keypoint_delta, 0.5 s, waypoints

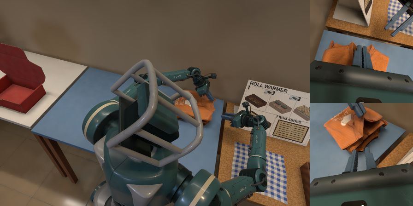R 435 875 740, -50 56 67, 80 0 60, 20. L 373 853 850, 63 74 -21, -32 0 -95, 2. Base. Camera 1808, 3 73 68, 100 -4 0

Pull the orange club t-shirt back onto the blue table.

L476484505519481499517481491
